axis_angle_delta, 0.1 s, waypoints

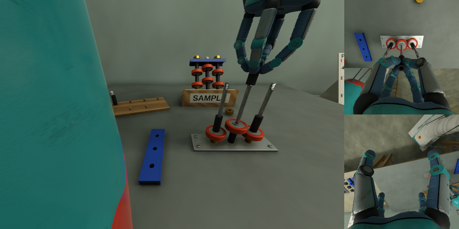R 447 -184 368, 0 0 -100, 0 100 0, 126, tips 0 -73 123, 72 0 123, 0 72 123, -72 0 123. L 371 185 188, -1 0 -100, 98 22 -1, 9, tips 0 11 123, 12 0 123, 0 -11 123, -11 0 123. Base. Head 58 30. Camera 125 77 215, 46 74 -50, 85 -53 0

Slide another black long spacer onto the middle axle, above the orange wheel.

right position: 0.0 0.0 0.0
left position: 0.0 0.0 -0.5; rotation: 0.43 -0.29 -0.85 0.3; gripper: 0.0; thumb: 0.0 -1.2 -0.7; index: -1.9 0.1 -1.2; middle: 0.1 1.8 -1.1; ring: 1.9 0.1 -1.1
base: 0.0 0.0 -0.1
head: -0.4 0.0
